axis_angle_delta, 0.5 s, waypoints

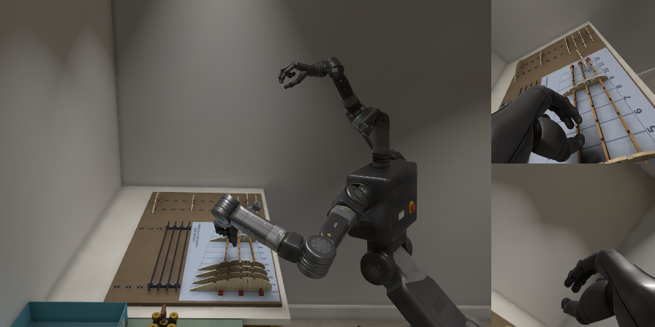R 476 46 598, 46 54 -71, 46 54 71, 14, tips 15 32 125, 23 62 125, 7 61 125, -10 40 66, -22 40 59. L 332 506 107, -4 -20 -98, -78 62 -10, 14, tips 15 -32 124, 24 -61 126, 6 -62 125, -10 -40 66, -22 -39 60. Base. Camera -537 1525 820, 60 -74 -31, -77 -64 4

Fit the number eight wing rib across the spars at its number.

right position: 0.1 0.0 0.0; rotation: 0.68 0.73 -0.01 0.1; gripper: 1.5; thumb: 0.0 0.0 -0.1; index: 0.0 0.0 0.0; middle: 0.0 0.1 0.0; ring: 0.0 0.0 -0.1; little: 0.0 0.0 0.0
left position: 14.1 -14.9 1.5; rotation: -0.03 0.03 1.00 32.2; gripper: 1.4; thumb: 0.0 0.0 0.0; index: 0.0 0.0 0.0; middle: 0.0 0.0 0.0; ring: 0.0 0.0 0.0; little: 0.0 0.0 0.0
base: 0.0 0.0 0.0
